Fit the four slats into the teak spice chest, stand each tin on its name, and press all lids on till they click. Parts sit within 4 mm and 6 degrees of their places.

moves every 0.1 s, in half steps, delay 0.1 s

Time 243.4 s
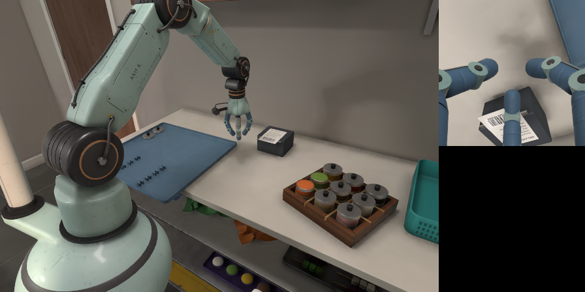C530 R504620483501600500504500600032t500476646i521512647m479512647e462506427

R406500557
R406500555
R406500555
R406500555
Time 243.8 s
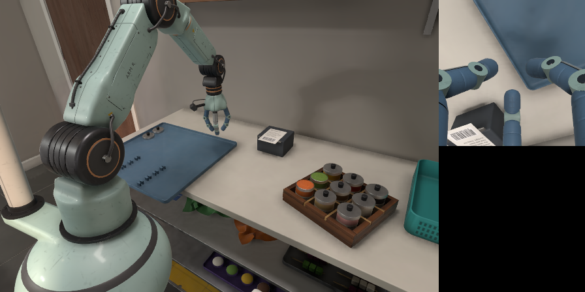C530 R484620495501600499504500600032t500476646i521512647m479512647e453506432

R408500555
R406500557502498502500
R406500555
R406502555
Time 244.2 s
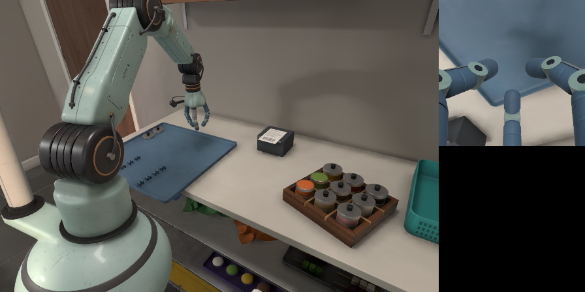C530 R463620507501600500504500600032t500476646i521512647m479512647e443508438

R406500555
R408500555
R408502555
R408506555
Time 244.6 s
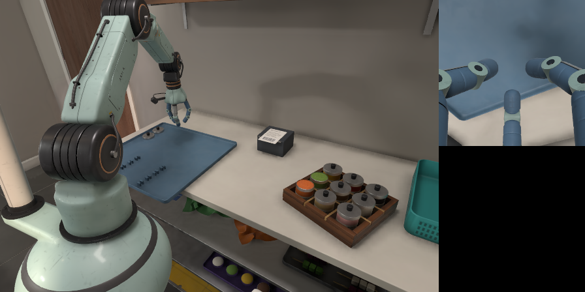C530 R442620519501600500504500600032t500476646i521512647m479512647e434514445

R408508555
R408510555
R408516555502498502500
R408522555
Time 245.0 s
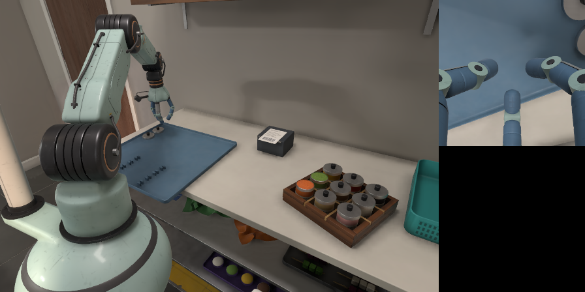C530 R422622532501600500504500600032t500476646i521512647m479512647e424524452

R412532552
R423542547
R447550533
R472548517
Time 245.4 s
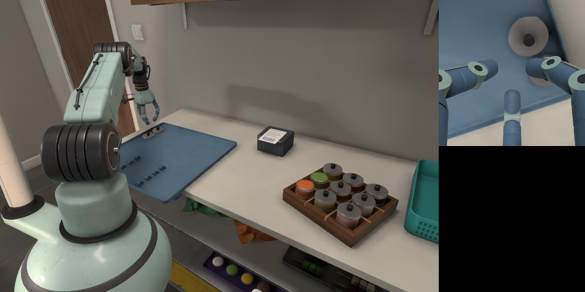C530 R403629543500600500503500600032t500476646i521512647m480512647e414544459

R489528507
R498508504
hold
hold
